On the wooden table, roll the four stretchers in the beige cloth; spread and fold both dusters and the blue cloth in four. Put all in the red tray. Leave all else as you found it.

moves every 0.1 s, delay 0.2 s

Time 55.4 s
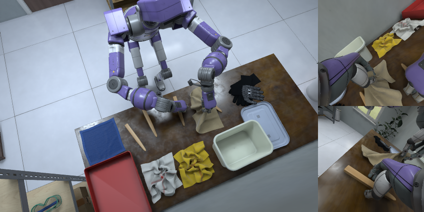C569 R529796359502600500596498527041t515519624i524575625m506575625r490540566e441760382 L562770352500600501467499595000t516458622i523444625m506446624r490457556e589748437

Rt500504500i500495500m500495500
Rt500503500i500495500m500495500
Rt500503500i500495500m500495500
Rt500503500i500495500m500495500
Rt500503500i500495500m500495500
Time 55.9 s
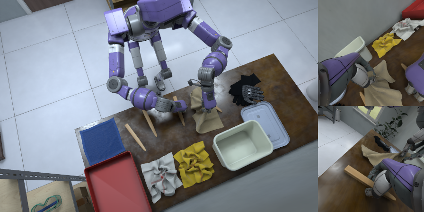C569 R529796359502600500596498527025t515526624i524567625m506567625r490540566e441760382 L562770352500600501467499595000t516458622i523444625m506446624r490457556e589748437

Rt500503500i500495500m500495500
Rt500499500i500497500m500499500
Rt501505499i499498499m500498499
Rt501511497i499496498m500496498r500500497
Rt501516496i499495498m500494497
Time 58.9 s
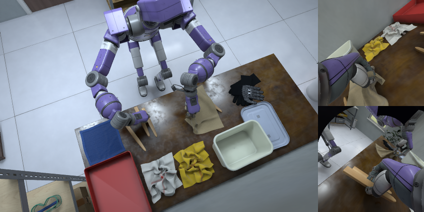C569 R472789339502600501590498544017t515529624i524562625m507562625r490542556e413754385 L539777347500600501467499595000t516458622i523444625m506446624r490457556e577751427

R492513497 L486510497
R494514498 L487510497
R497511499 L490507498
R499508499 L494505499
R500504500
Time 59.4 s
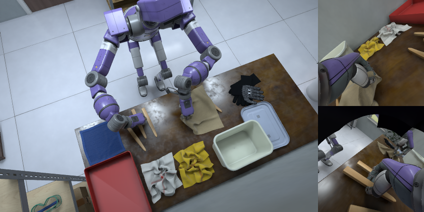C569 R469795338501600501590498544017t515529624i524562625m507562625r490542556e412756386 L533781346500600501468499595000t516458622i523444625m506446624r490457556e573753424

L499501500
hold
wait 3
Rt501512497i499494499m499494498r500501500
Rt501506499i500497499m500497499
Rt500499500i500500499m501500500r500499500
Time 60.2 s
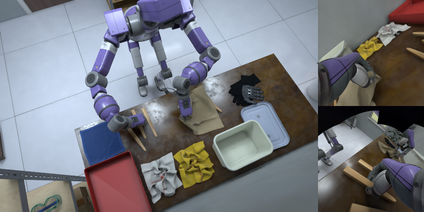C569 R469796338501600501590498544017t515529624i524562625m507562625r490542556e412756386 L532782346500600501467499595000t516458622i523444625m506446624r490457556e572753424

Ri500501500m500501500r500499500
Rt500499500i500502500m500502500
Rt500499499i500503500m500503499
Rt500496500i500504500m500504500
Rt500491500i500510500m500510500r500499504
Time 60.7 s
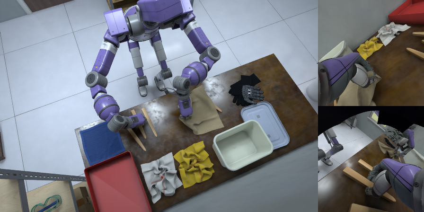C569 R469796338501600501590498544022t515527624i524564625m507564625r490542556e412756386 L532781346500600501467499595000t516458622i523444625m506446624r490457556e572753424

Rt500493500r500498506
Rt500496500r500498506
Rr500499506
Rr500500504
hold
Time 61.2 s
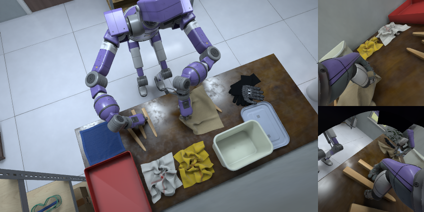C569 R469796338501600501590498544039t515519624i524574625m507574625r490540563e412756386 L532781346500600501467499595000t516458622i523444625m506446624r490457556e572753424

Rr500501501
Rm499500500
Rr500500501
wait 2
R500496500 L497501499
R500490500 L494504498
R499483500 L490506497
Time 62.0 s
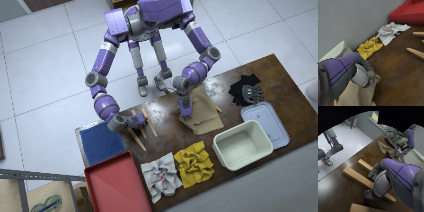C569 R469795338501600501590498544040t515519624i524574625m506574625r490540566e412756386 L532782345500600501467499595000t516458622i523444625m506446624r490457556e572753424

R497479500t500499500i500501500m500501500 L487508496
R496479500500501500500 L484508495
R495481500500503500500i500502500m500502500 L483508494e488500493
R494483501500507500500t500498500i500502500m500503500e489491503 L482506494e488499493
R493484502500511500500m500501500 L481506494e486500493
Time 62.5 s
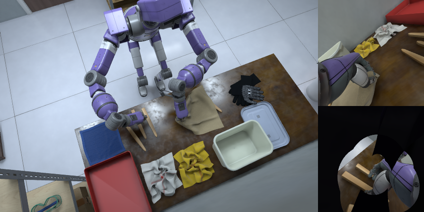C569 R467785338501600501591498541042t515518624i524575625m506576625r490540566e411753386 L524786343500600501467499595000t516458622i523444625m506446624r490457556e567754421

R491485503500513500500t500496500i500503500m500503500 L480505495
R489487504501513500500t500499500i500501500m500501500 L480506494
R487487505501513499500t500496500i499504500m500504500 L479505494
R486489506500513499500t500499500i499501500m500501500 L478505494
R484491507500513500500t500495500i500505500m500505500 L478504494
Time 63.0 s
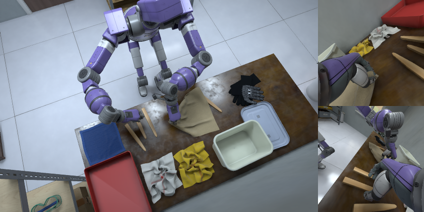C569 R462778340502600501598498521048t515515624i524578625m506579625r490540566e401750390 L515788340500600501467499595000t516458622i523444625m506446624r490457556e558755417

R482492507500514500500t500499500i500501500m500501500 L477504494
R484494506500512500500t500496500i500504500m500504500 L480503495499500500500
R488496505500508500500 L485502496
R493498503500504500500 L492501498
L496501499
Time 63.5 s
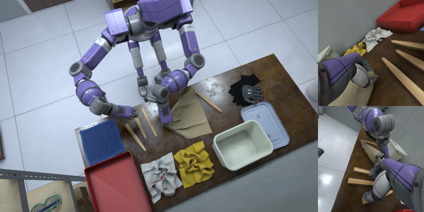C569 R454774343502600500600498500057t515511624i523583625m506583625r490540566e390748397 L504790337500600501467499595000t516458622i523444625m506446624r490457556e549755414

hold
L500500500
hold
Lm500503499
Lt500495498i499503498m500501499r500500501
Lt500505501i500496500m500493501r500501505
Lt499515501i501488500m500486501r500501507
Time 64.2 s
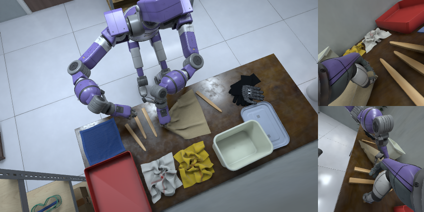C569 R454774343502600500600498499059t515510624i523584625m506584625r490540566e390748398 L503790337500600500468500595000t516458622i523444625m506446624r490457556e548755414

Lt499517502i501487501m500486502
Lm500491501r500501505
Li500497500r500502504
hold
hold
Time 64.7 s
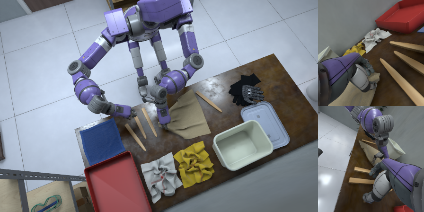C569 R454774343502600500600498499059t515510624i523584625m506584625r490540566e390748398 L503790337500600500468500595029t515475624i524431626m506431626r490459565e548755414

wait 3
R502500499500502500500 L500496500t500501500i500498500m500499500
R504501497500503500500t500501500i500499500m500499500 L501491500t500502500i500497500m500498500
R508501496500504500500 L502485501t500504500i500495500m500496500
R510500495500504500500t500502500i500498500m500498500 L503483503t500502500i500498500m500498500e505489499
R512500495500505500500 L504484504t500505500i500495500m500495500
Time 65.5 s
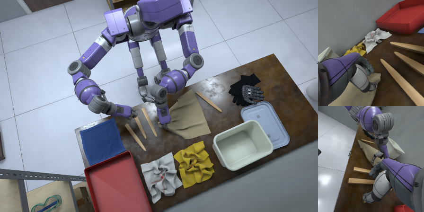C569 R455774343502600500600498497058t515510624i523583625m506584625r490540566e390748397 L504788337500600500468500595033t515477624i524429625m506429626r490460566e548753414

R513500495500505500500i500499500m501500500 L506487505500501500500t500503500i500498500m500498500
R514500495500505500500m500499500 L506491507500505500500t500504500i500497500m500496500
R515500495500505500500 L508493509500509500500m500498500
R516500496500505500500i500499500 L510494512500512500500t500502500i500498500
R517500496500505500500t500501500 L513495515500513500500m500499500
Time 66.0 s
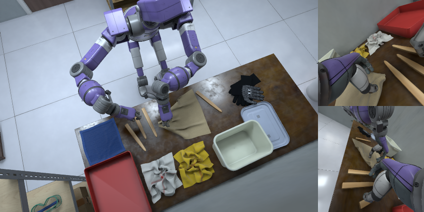C569 R461774340502600500599498488055t515512624i523582625m506582625r490540566e394749395 L506781340500600500472500596043t515482624i524424625m506424626r490460566e554751415

R518500496500505499500m500499500 L515496518500513500500
R519500496500505500500e508499495 L517496521500513500500t501501500i500499500m500499500
R519500497500505500500i500499500e509497494 L519496525500513500500
R521500497499505500500t500501500 L522496528500513500500t500501500
R521500497499505500500m500499500 L524497530501513500500t500501500
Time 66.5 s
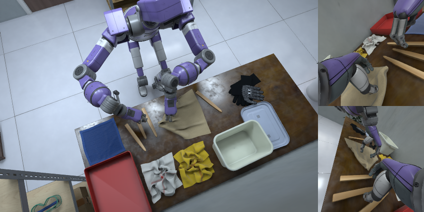C569 R471774338502600500598498479053t515513624i523581625m506581625r490540566e399749391 L514778349500600499495501600046t515484624i524422625m506422626r490460566e570753422

R523500498500504500500 L526497533501513500500t500501500i500499500m500499500
R523500498500504500500i500499500 L527498536500513501500e537502533
R525500498500505500500t500501500 L529498539500513501500t500501500e538500538
R526499499500505500500 L531499541500513500500
R526500499500505500500 L532499542500512500500
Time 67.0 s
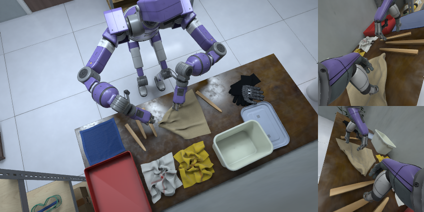C569 R484774337502600500595498470051t515513624i523580625m506580625r490540566e406749387 L528777368500600498521502598049t515485624i524421625m507421626r490460566e588755438

R521500499500504500500 L527499535501510500500
R515500499 L519500524501507500500
R507500499499501499500 L510500512
hold
L500500500
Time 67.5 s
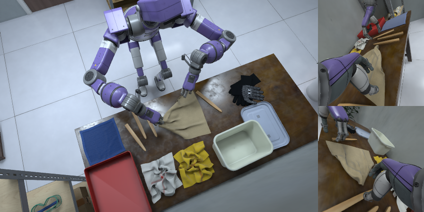C569 R493774336502600500593499465051t515514624i523580625m506580625r490540566e413749384 L540777384500600498536502593049t515485624i524421625m507421626r490460566e600755456

hold
B501500500
B510500500
B524500500
B536500500
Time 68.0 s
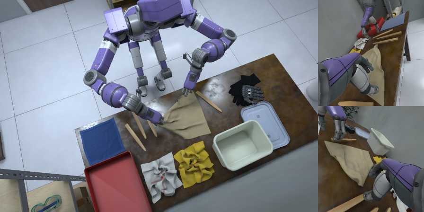C569 R493774336502600499593498464051t515514624i523580625m506580625r490540566e413750384 L540776384500600499536501593049t515485624i524421625m507421626r490460566e600755455

B538500500
B528500500
hold
R499498504500500500500
R499498503
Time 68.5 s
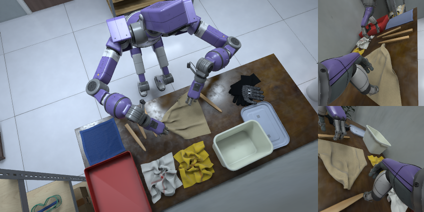C569 R499775321502600500593498464051t515514624i523580625m506580625r490540566e418749370 L546777368500600499535501593049t515485624i524421625m507421626r490460566e605755441

hold
hold
hold
hold
R512502502 L500502503
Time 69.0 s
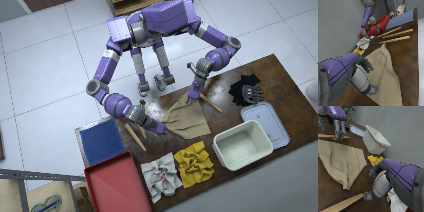C569 R498774322502600500593498464051t515514624i523580625m506580625r490540566e418749370 L545777370500600499535501593049t515485624i524421625m507421626r490460566e605755442

R525504504500501500500 L500504506500501500500
R539506507 L501506510
R546507508500501500500 L502507512500502500500
R550508509500502500500 L501507512
R548508508 L501507511500502500500
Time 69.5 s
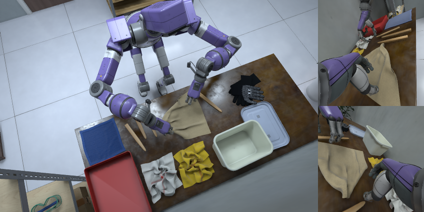C569 R510776324502600500593498463051t515514624i523580625m506580625r490540566e428751368 L545778373500600499536501593049t515485624i524421625m507421626r490460566e606755445

R544508507499502500500e533499496 L501508511
R542508507 L501508511499502501500
R540508507499501499500 L501508510
R538509506500501499500 L501508509500502500500
R534509504500502500500 L500508508
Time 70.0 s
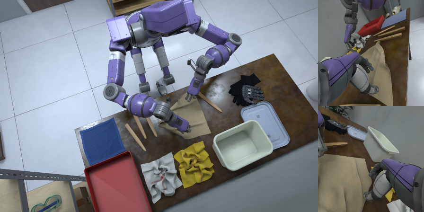C569 R533780328502600499592498461051t515514624i523580625m506580625r490540566e446751366 L546782378499600498540502592049t515485624i524421625m507421626r490460566e608756452

R532509504499502500500 L500508507500502500500
R528509503 L501508507
R526509502499501499500 L501508506500502500500
R523509501500502500500 L501508505
R520510500500502500500 L501509504500501501500
